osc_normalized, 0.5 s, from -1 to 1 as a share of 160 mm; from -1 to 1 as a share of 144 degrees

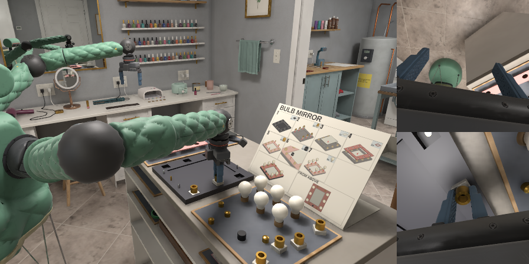R 303 -789 48, 0 1 -100, -83 -56 0, 23. L 884 -82 249, 0 0 -100, 0 -100 0, 110. Base. Camera -561 -1033 552, 88 32 -35, 34 -94 -2

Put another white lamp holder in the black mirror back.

[-0.001, 0.001, -0.077, 0.000, 0.000, 0.000, 0.73, 0.000, 0.000, 0.000, 0.000, 0.000, 0.000, -1.00, 0.000, 0.000, 0.000]
